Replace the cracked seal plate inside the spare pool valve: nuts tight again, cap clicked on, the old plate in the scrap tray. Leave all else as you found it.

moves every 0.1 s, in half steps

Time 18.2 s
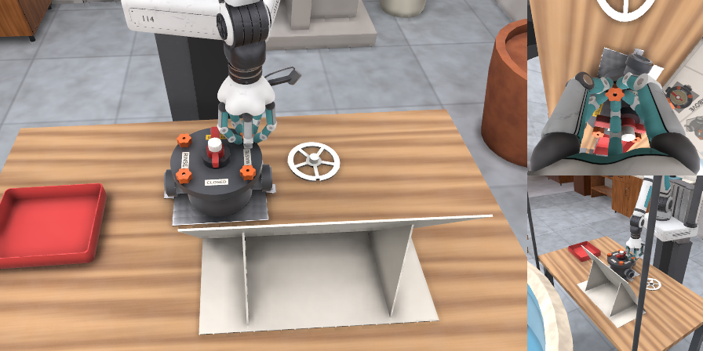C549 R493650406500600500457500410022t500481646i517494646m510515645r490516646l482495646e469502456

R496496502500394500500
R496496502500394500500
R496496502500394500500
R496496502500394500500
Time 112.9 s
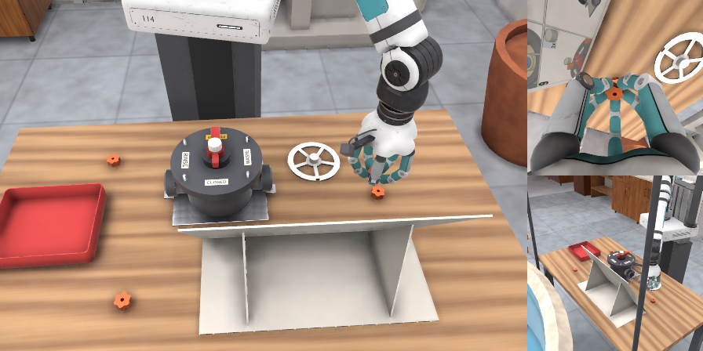C549 R559656386499600500534500594021t500481646i518494646m511514646r489515645l482493647e501526441

R616542509
R613546510
R603552508t500521487r518480483l530506480
R586554508498500499500
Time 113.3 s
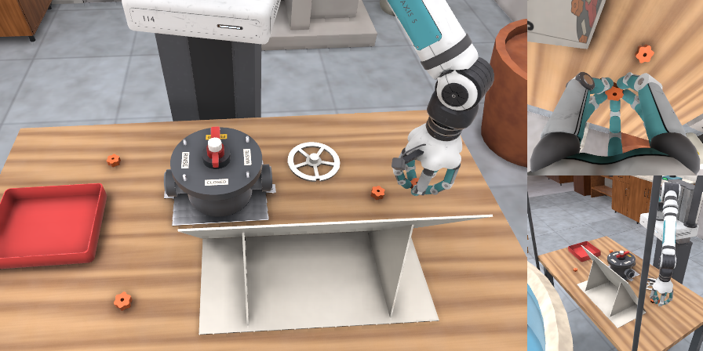C549 R583666387499600500534500594021t500482646i518494646m511514646r489515645l482494646e515543439

R553550504
R524544503
R504536500
R499528502t500515491i479504488m487485489r513486489l522504487
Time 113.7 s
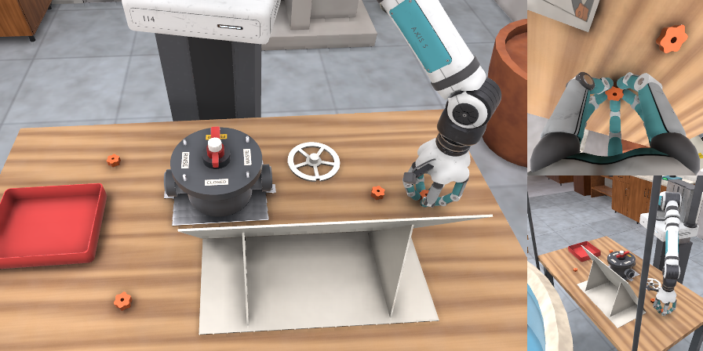C549 R588676388499600500534500594021t500482646i518494646m511514646r489515645l482494647e521555439

Rt500504498i493501497m496496497r504496497l507501497
Rt500499500i500499500m500501500r500501500l499500500
hold
Ri500500499m500500499r500500499
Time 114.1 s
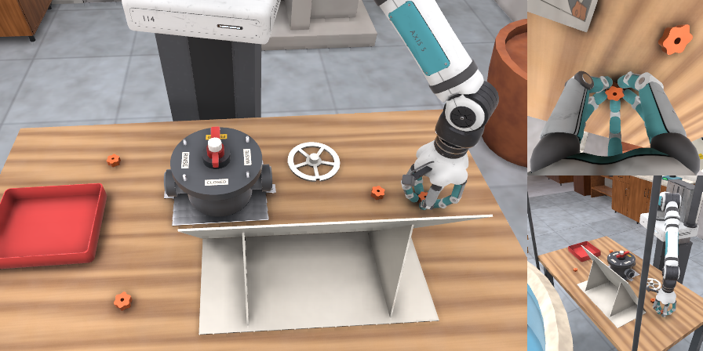C549 R588677388500600500534500594025t500479646i520493647m512516646r488517646l479494647e521556438

Rt500500499i500500499m500500499r500500499l500499499
Rt500497499i503499499m502502499r498502499l498498499
Rt500492499i507497499m504506500r496506500l493497499
Rt500492500i508497500m504507501r496506501
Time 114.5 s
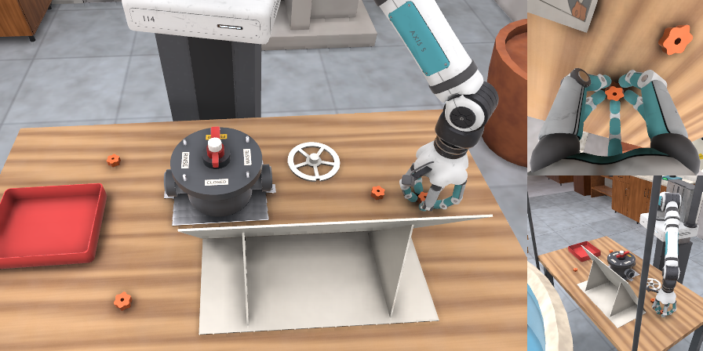C549 R588677388500600500534500594034t500474645i523492646m515519645r486520645l476492646e521556438

Rt500495501i505498501m503505501l496499500
Rt500499501i502500501r499502501l499500501
hold
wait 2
R499480502
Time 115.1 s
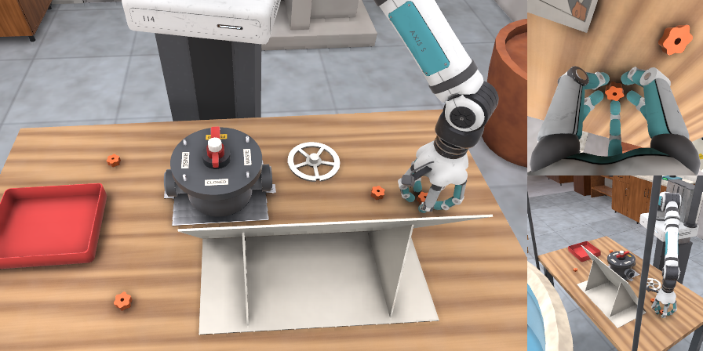C549 R588677388500600500534500594040t500472646i527491647m517522646r484523646l473491647e521556438

R495462501500502500500
R480452502500504500500
R457450505500506500500
R430444504500506500500
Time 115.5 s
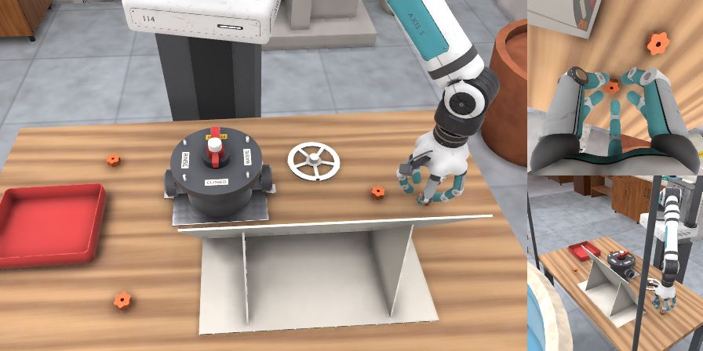C549 R584668388500600500536500593040t500472646i527491647m517522646r484523646l474491647e518547439

R408440505500506500500
R394442509500508500500
R390446508500508500500
R388448507502508501500
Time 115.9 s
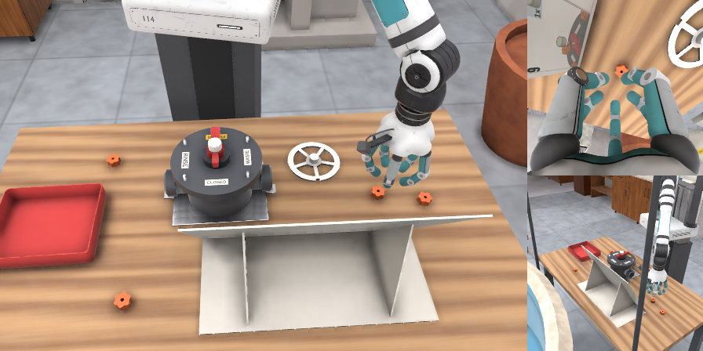C549 R563657389501600499541500591040t500472646i527491647m517522646r484523646l474491647e505528442

R388450507502508501500
R385452508501508503500
R385454508499508502500
R385456508499508502500
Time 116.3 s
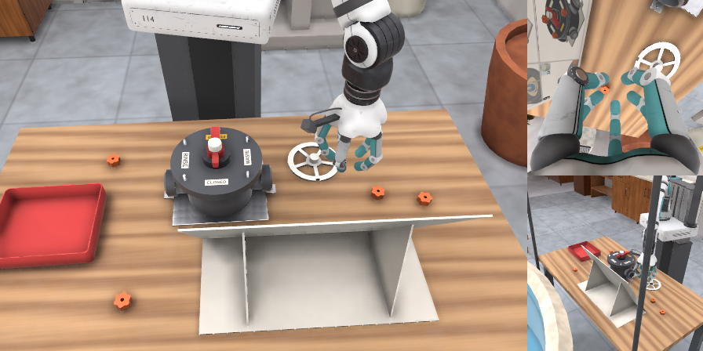C549 R539647390501600499547500588040t500472646i527491647m517522646r484523646l474491647e490514447

R384458507502508501500
R384458507502508501500
R384460507501508503500
R384462507501506503500
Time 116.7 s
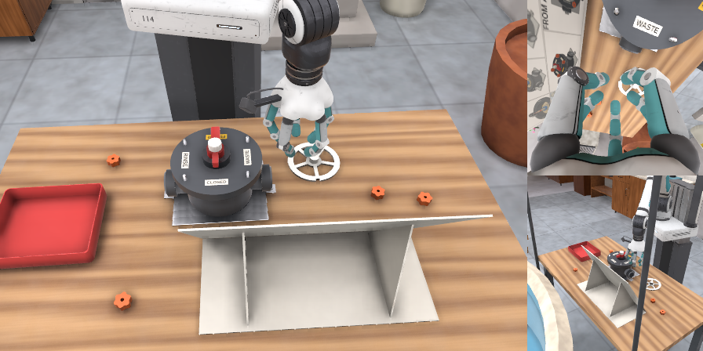C549 R515638391501600500552500585040t500472646i527491647m517522646r484523646l474491647e476505454

R382466506501506503500
R381468507499508502500
R384474507499508502500
R396484505500506500500
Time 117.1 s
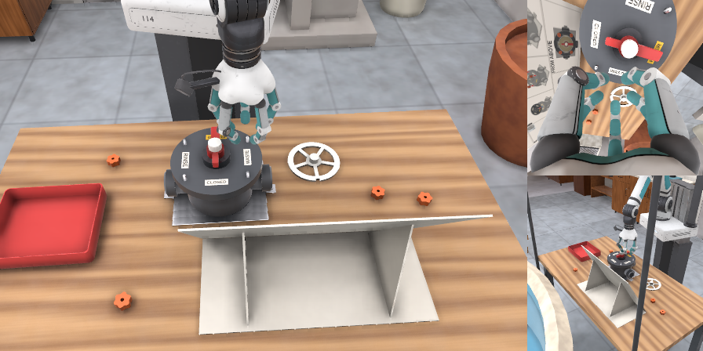C549 R493633392501600499556500583040t500472646i527491647m517522646r484523646l474491647e464499462

R416496503502506501500
R448508501501504503500
R476516502
R492512502
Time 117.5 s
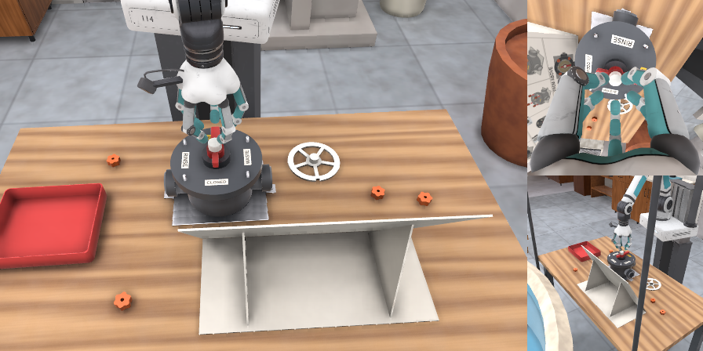C549 R478633393501600500559500581040t500472646i527491647m517522646r484523646l474491647e460499463

hold
hold
hold
Rt500495502i504498502m503504502r497504502l495499502
Rt500473505i526491505m516522505r484522505l474492505
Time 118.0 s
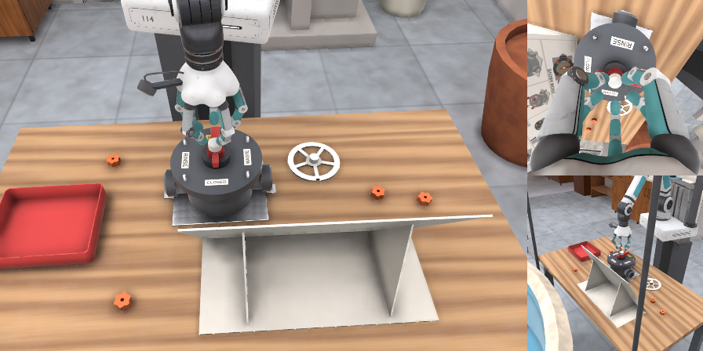C549 R478634393500600500559500581042t500471647i528491647m517523647r483523647l473491647e460499462

Rt500441499i557481499m535549499r464549499l442481499
Rt500429486i574476484m545562485r454562484l426476484
Rt500440476i562480476m538553477r461553476l438480476
Rt500465479i536488479
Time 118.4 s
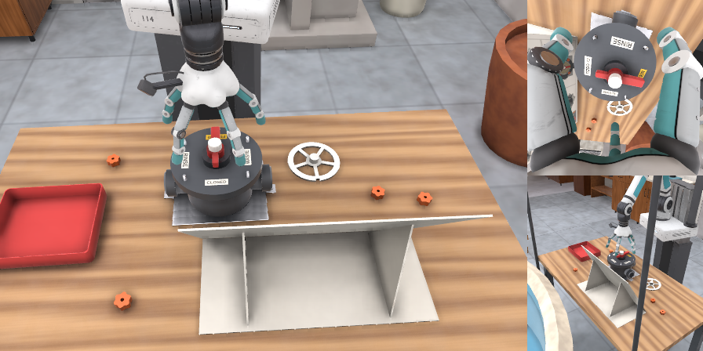C549 R478634393500600500559500581158t500398638i597468640m560582640r440583640l403468640e460499462

Rt500485489
Rt500491494r497504496
Rt500494494
Rt500498497
